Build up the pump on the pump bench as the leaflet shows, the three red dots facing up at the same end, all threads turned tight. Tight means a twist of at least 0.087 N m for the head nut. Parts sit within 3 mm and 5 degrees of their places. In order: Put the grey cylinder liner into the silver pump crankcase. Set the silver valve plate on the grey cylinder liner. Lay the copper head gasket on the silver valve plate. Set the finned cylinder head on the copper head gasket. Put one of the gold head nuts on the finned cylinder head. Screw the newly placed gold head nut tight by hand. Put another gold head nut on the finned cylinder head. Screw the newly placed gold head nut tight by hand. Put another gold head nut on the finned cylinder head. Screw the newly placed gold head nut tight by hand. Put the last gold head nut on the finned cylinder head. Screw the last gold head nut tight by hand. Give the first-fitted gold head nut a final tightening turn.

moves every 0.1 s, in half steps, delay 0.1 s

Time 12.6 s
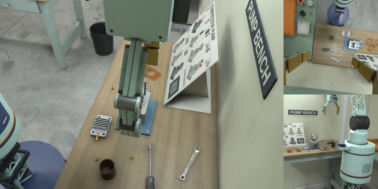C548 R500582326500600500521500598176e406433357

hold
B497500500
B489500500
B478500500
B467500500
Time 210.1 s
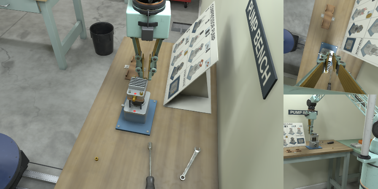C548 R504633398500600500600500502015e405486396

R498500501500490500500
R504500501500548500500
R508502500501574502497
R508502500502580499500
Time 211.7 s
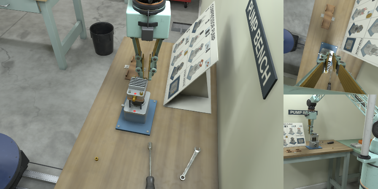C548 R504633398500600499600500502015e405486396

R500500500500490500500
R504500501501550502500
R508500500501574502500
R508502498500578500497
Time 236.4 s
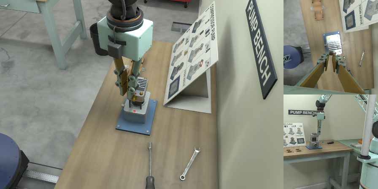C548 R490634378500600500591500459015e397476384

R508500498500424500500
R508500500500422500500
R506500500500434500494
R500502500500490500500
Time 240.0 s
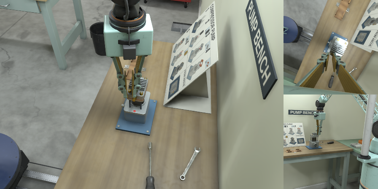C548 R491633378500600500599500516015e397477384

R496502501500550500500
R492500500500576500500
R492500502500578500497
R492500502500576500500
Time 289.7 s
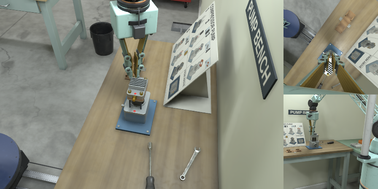C548 R494634400499600499596501527009e399479397

R502498501501530498500
hold
hold
hold
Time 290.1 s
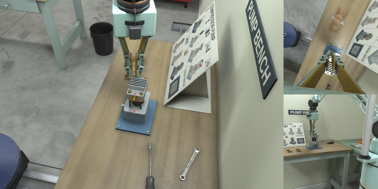C548 R494634401500600500600500509009e399479397

hold
hold
R500496500
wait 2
R502496501500522500500
R504496501500544500500
R504496501500552500500
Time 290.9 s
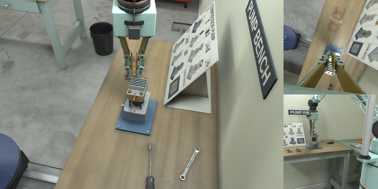C548 R495634401500600500600500498009e399479397

R504496499499550498500
R502496499499532498500
hold
hold
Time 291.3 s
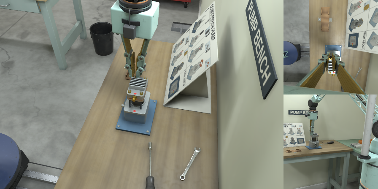C548 R495634401500600500595500470010e400480397

hold
hold
R498498501500500500510
R498498501500500500505
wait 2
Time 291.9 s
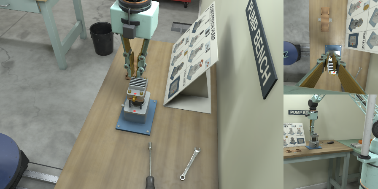C548 R495633401500600500595500470015e400479397

R500482500500500500504
R499448498
R501424487500500500527
R500426471
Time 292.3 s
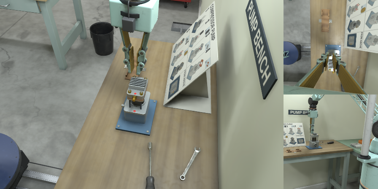C548 R495626400501600500595499470022e397477397

R501438458501500502537
R499442452
R500446454499500502537
R500444456
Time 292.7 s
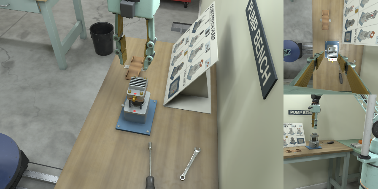C548 R495612391501600500595500470069e392470392

R500446456498500501535
R500450456
R500462469
R500482485
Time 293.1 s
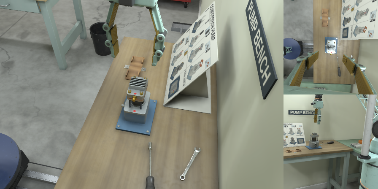C548 R495600382501600500595499470110e388466387

hold
hold
hold
hold
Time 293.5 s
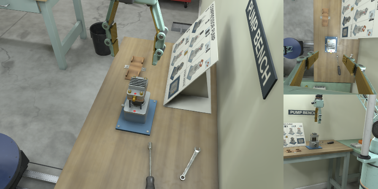C548 R495599381500600500595500470110e387466387

hold
hold
R499502498
hold
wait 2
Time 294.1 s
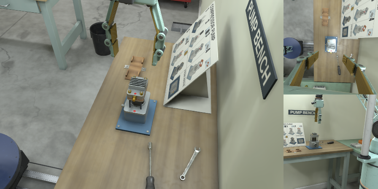C548 R495599381500600499595500470110e387466387

hold
hold
hold
hold
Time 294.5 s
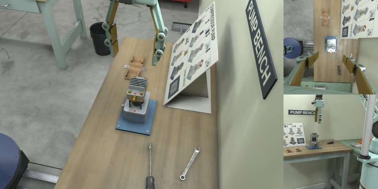C548 R495599381500600499595500470110e387466387

hold
hold
hold
hold
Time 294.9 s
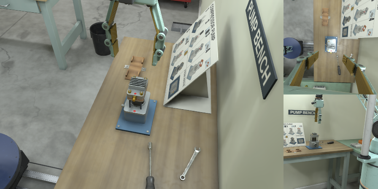C548 R495599381500600499595500470110e387466387

done
